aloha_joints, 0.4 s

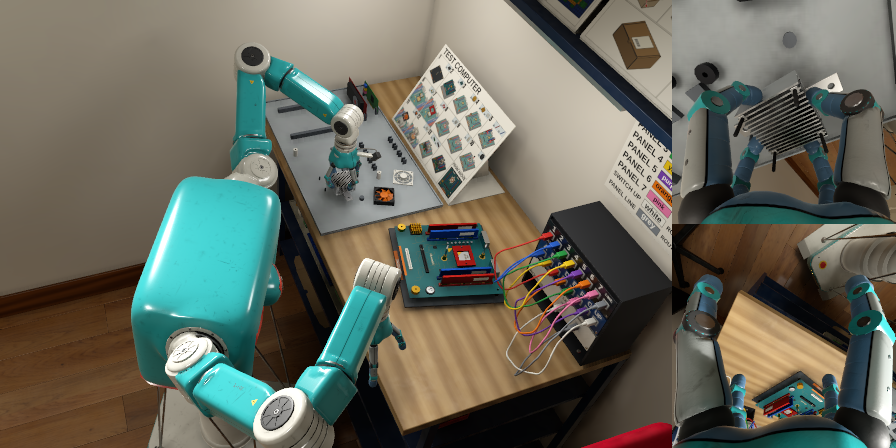R joints 124 66 -82 113 -54 93 149, 367 -176 242, 0 -1 -100, -24 97 -1, 126, tips 0 -73 123, 72 0 123, 0 72 123, -72 0 123. L joints 70 126 -74 133 -74 72 -25, 271 479 69, 0 0 -100, 67 -75 0, 56, tips 0 34 123, 35 0 123, 0 -35 123, -35 0 123. Torso joints 312. Base. Camera 313 -854 1326, -3 68 -73, 99 10 5
[1.220, 2.193, -1.289, 2.322, -1.290, 1.252, -0.436, 0.44, 0.000, 0.034, 0.123, 0.035, 0.000, 0.123, 0.000, -0.035, 0.123, -0.035, 0.000, 0.123, 2.157, 1.159, -1.423, 1.975, -0.951, 1.621, 2.608, 1.00, 0.000, -0.073, 0.123, 0.072, 0.000, 0.123, 0.000, 0.072, 0.123, -0.072, 0.000, 0.123, 0.312, 0.000, 0.000, 0.000]

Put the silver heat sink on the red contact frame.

[1.221, 2.191, -1.287, 2.321, -1.289, 1.254, -0.435, 0.33, 0.000, 0.012, 0.114, 0.004, 0.000, 0.110, 0.000, -0.004, 0.110, -0.004, 0.000, 0.109, 2.158, 1.161, -1.423, 1.977, -0.950, 1.622, 2.607, 1.00, 0.000, -0.073, 0.123, 0.072, 0.000, 0.123, 0.000, 0.072, 0.123, -0.072, 0.000, 0.123, 0.312, 0.013, 0.004, -0.121]
